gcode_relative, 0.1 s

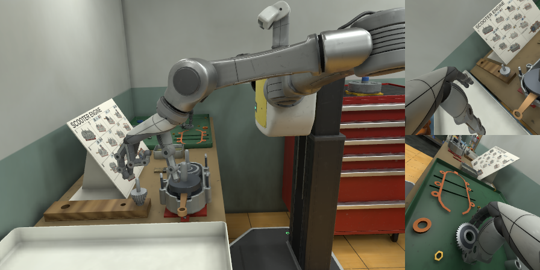R 456 -509 805, 1 1 -100, 50 87 2, 63, tips 12 9 134, 26 88 135, 7 88 135, -11 45 61. L 469 551 984, 1 0 -100, -97 25 -1, 101, tips 9 7 134, 25 -110 136, 7 -109 135, -11 -43 71. Base. Camera 347 1118 1243, 1 -96 -30, -100 0 -4

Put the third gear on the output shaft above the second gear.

T1 G91 G1 X-0.9 Y11.7 Z15.9 A0.0 B0.1 C1.3 S47.7
T1 M100 (middle) -0.9 -1.4 -0.7
T2 G91 G1 X-0.5 Y-0.1 Z0.3
